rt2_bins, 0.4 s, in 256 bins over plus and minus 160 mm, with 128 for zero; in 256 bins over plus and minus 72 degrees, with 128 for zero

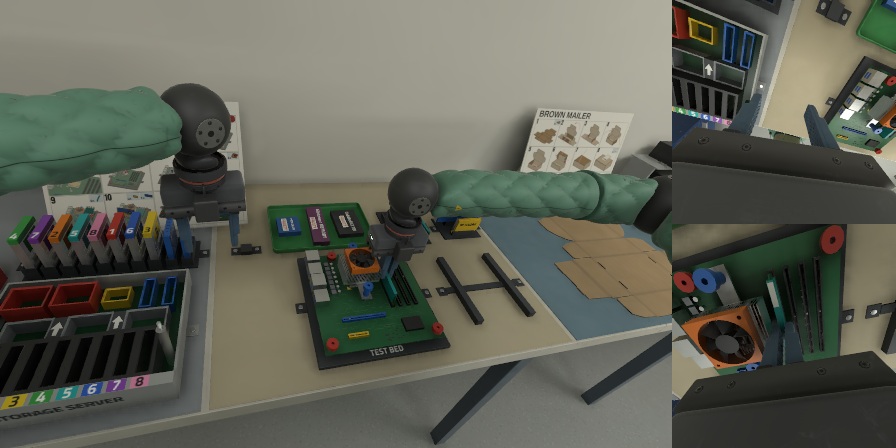R 629 -42 864, -1 0 -100, 0 -100 0, 5. L 632 302 984, 0 0 -100, 11 -99 0, 60. Base. Camera 208 247 1380, 72 -27 -64, -23 -96 14

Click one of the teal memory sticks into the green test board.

0 129 128 129 128 128 128 208 128 128 128 128 128 128 115 128 128 128
